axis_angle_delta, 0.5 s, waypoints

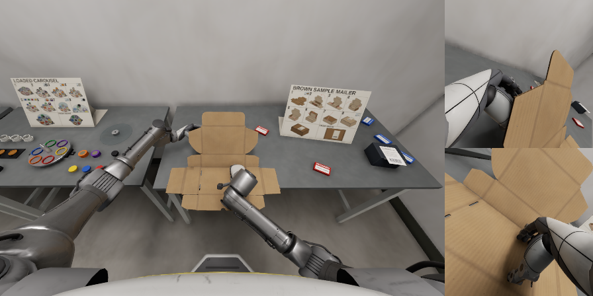R 504 -56 18, 0 0 -100, 100 2 0, 78, tips 11 5 134, 25 98 136, 6 101 135, -11 101 131. L 725 98 108, -21 -92 -34, -98 22 0, 53, tips 13 -17 135, 25 -85 135, 6 -86 135, -11 -87 131. Base. Head 0 50. Camera 131 1 722, 64 0 -77, 0 -100 0

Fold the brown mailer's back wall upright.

right position: 1.1 -5.8 1.3; rotation: -0.13 -0.98 -0.18 0.4; gripper: 7.2; thumb: 0.1 0.2 0.0; index: 0.0 -0.3 0.0; middle: 0.0 -0.7 0.1; ring: 0.0 -0.6 0.0
left position: 0.0 0.0 0.0; rotation: -0.06 -0.16 -0.99 0.5; gripper: 5.4; thumb: 0.0 0.0 -0.1; index: 0.0 0.0 0.0; middle: 0.0 0.0 0.0; ring: 0.0 0.0 0.0
base: 0.0 0.0 0.0
